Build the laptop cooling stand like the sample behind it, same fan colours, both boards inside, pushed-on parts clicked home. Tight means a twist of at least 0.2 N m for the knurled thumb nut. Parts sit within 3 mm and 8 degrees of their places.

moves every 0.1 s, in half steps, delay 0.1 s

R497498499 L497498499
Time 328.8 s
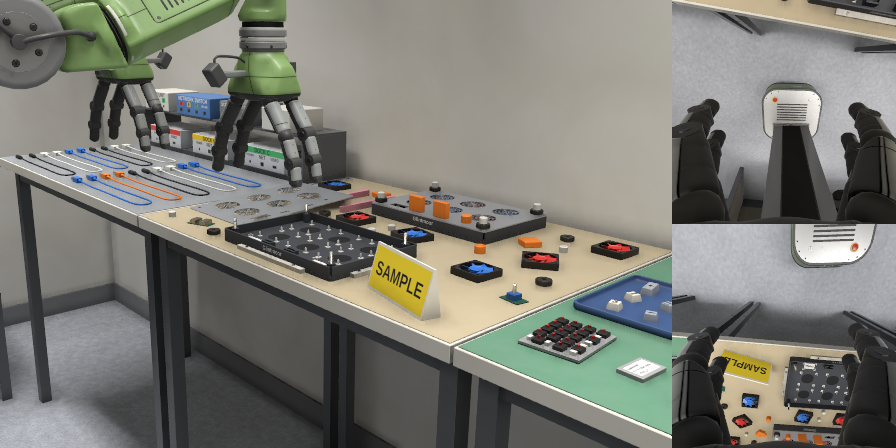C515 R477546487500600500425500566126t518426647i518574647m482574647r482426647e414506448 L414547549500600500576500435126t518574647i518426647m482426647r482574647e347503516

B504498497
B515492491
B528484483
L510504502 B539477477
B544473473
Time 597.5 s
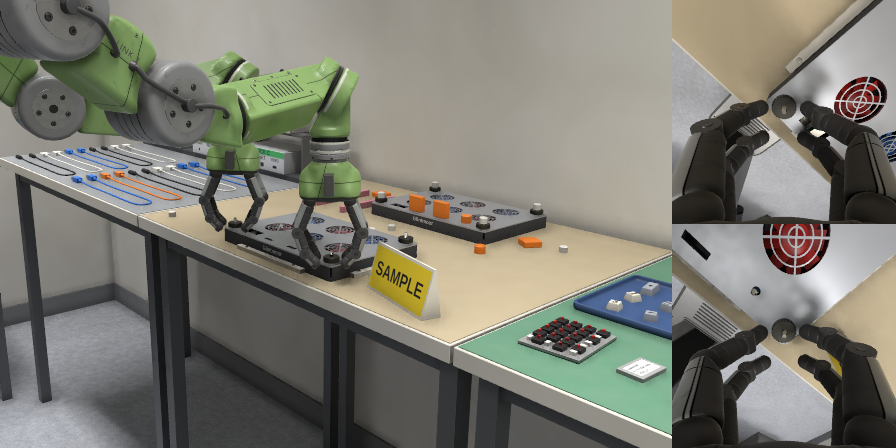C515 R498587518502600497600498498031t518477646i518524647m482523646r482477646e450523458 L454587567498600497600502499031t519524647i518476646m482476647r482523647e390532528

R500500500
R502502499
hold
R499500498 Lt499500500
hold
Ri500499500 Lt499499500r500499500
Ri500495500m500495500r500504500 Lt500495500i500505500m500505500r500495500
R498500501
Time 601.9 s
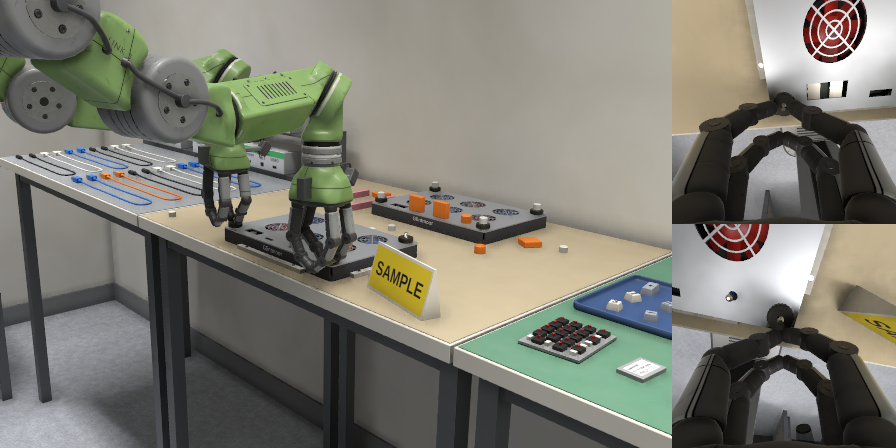C515 R494588515500600495584497446000t516493641i518503641m482503646r482494646e449521458 L450586569497600501552502415010t520511644i518485645m482495645r482504645e388529528

L500508509498536501500
L501508508498532501500
L501508506498520501500
hold
hold
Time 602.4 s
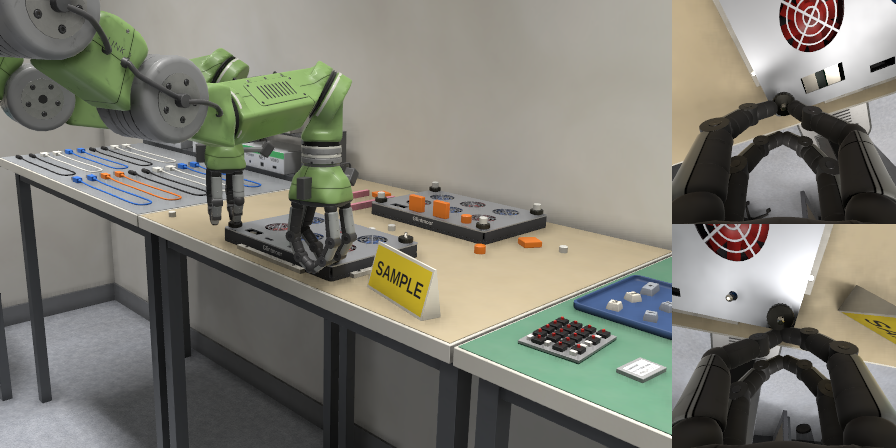C515 R494588515500600495584497446000t516493641i518503641m482503646r482494646e449521458 L449586570498600502531502405009t520511644i518485645m482495645r482504645e387528527

R502502506500500500500
hold
Rt502520488
Rr500545465
R501500502500500500500
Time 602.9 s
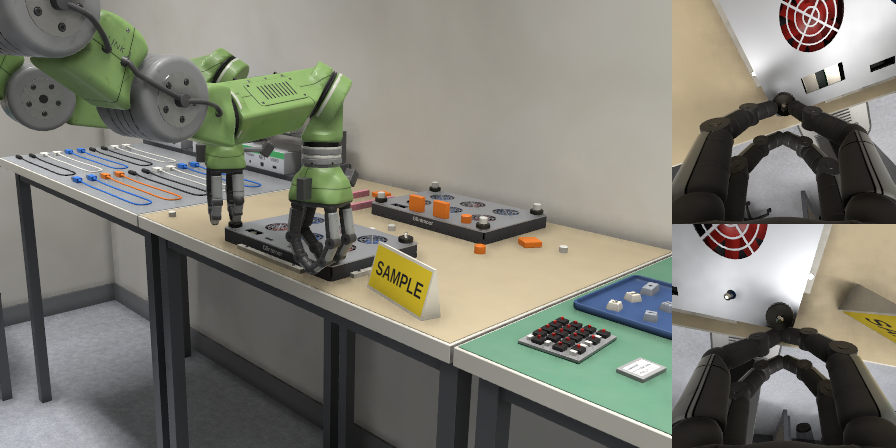C515 R494588515500600494584497445000t517493642i518502641m482503646r482494646e449521457 L449586571498600501531502405009t520511644i518486645m482495645r482504645e387528527

Rt501520488
Rm500458464r500544464 Lm500540467r500460466
Rt500519488i500471478m500459464r500543464 Lm500539467r500461466
R501500502i500472478m500460464r500542464
Rt501518487 Lm500538467r500462466
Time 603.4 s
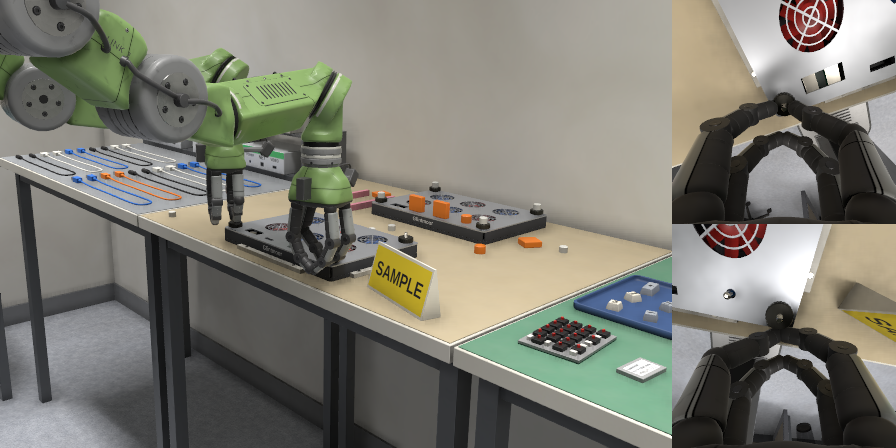C515 R494588514499600494584497445000t518493642i518502641m482503646r482495646e449521457 L449586571498600501531502405009t520511644i518486645m482495645r482504645e387528527

Rt501517487i500473478m500461464r500541464 Lm500537468
Ri500474479m500462465r500540465 Lt499474484m500536468r500463467
Rt500516488i500475479m500462465r500539465 Lm500535469r500464468
Rt500513490i500479483m500465469r500534469 Lm500536469r500464468
Rt500501498i500495496m500484487r500515487 Lm500537470r500463469
Rt501485504i500519506m500513500r500487500 Lm500538471r500463470
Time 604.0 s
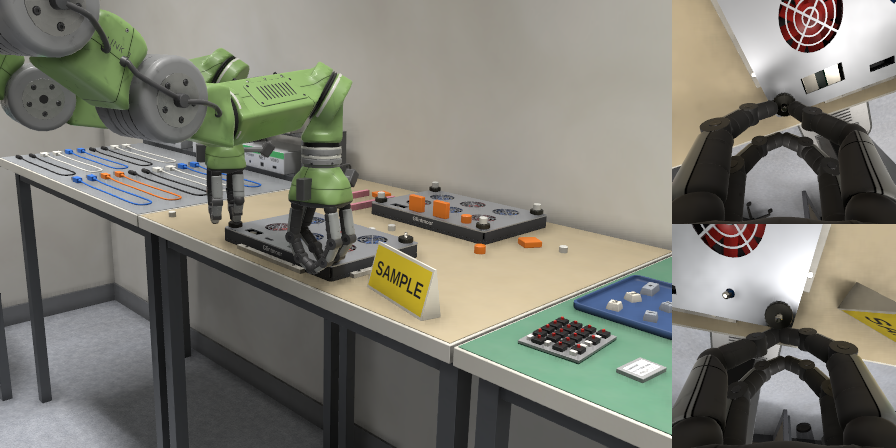C515 R494588514499600494584497445000t518491640i518501639m482505644r482495643e449521457 L449586571498600501530502405009t519511644i518486645m482494643r482503643e387528527

Rt501479506i500529509m500526504r500474504 Lr500462470
Rt500483506i500527508m500525505 Lm500539471
Rt500493503i500521506m500516503r500484503 Lr500461470
R502494506t500500501i500505501m500504501r500496501
R509476520504500498500t500502500i500499500m500499500r500501500
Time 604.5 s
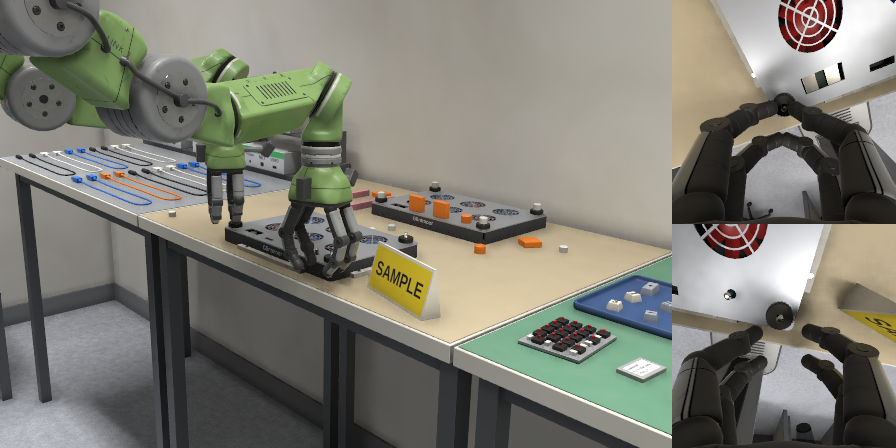C515 R494588514500600494584497445043t518471646i518530648m482529647r482471647e449521457 L449586571498600501530502405009t519511644i518486645m482495644r482504644e387528527

R511470526506500498500t500502500i500496499m500498500r500502500 Lm500540470r500460469
R507482517t500502500i500496499m500498500r500503500
Rt500502500m500498500
Rt500502500m500498500r500502500
Ri500499500m500498500
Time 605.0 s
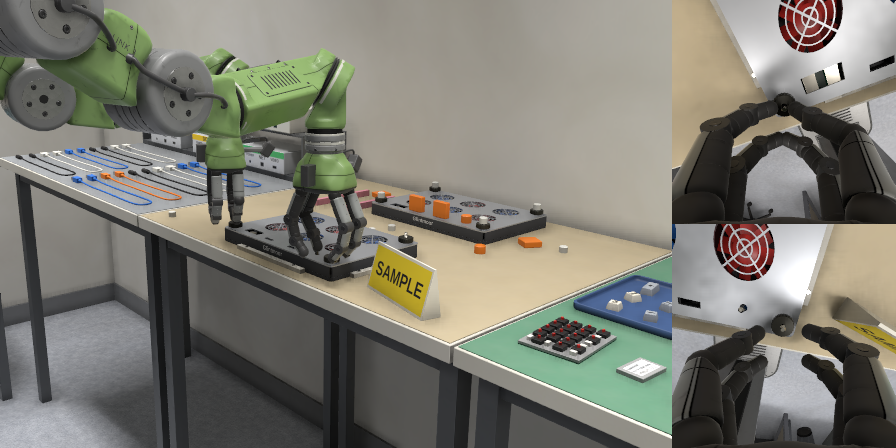C515 R496584518501600497584498445034t518475646i518525647m482525647r482474647e450520459 L449586571498600501530502405009t519511644i518486645m482494644r482503644e387528527

Ri500499500r500501500
Ri500499500r500501500
R499500503i500499500m500499500r500501500
R499502503r500501500
Rt500501501i500499500m500499500r500501500
Rr500501500
Rt500501500
hold
